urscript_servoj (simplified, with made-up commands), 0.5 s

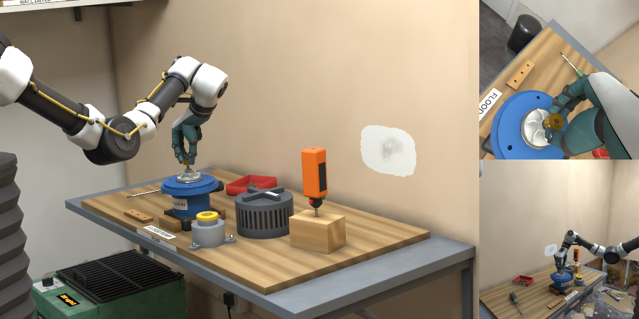R joints 42 19 74 51 -99 -58, 569 -284 189, 0 0 -100, 45 89 0, 17, tips 16 31 124, 24 62 126, 6 63 126, -10 42 56, -22 42 51. Torso joints 449. Base. Camera -1112 -1277 640, 87 44 -23, 43 -90 -7
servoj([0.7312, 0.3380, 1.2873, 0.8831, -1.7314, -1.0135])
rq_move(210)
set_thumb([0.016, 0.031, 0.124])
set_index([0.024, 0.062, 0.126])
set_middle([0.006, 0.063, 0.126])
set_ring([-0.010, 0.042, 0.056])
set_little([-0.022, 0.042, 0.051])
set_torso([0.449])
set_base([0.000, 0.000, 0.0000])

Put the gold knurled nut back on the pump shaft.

servoj([0.7194, 0.3334, 1.2722, 0.8776, -1.7105, -1.0305])
rq_move(249)
set_thumb([0.017, 0.045, 0.120])
set_index([0.023, 0.054, 0.123])
set_middle([0.006, 0.056, 0.123])
set_ring([-0.010, 0.042, 0.057])
set_little([-0.022, 0.042, 0.050])
set_base([0.000, 0.000, -0.0001])
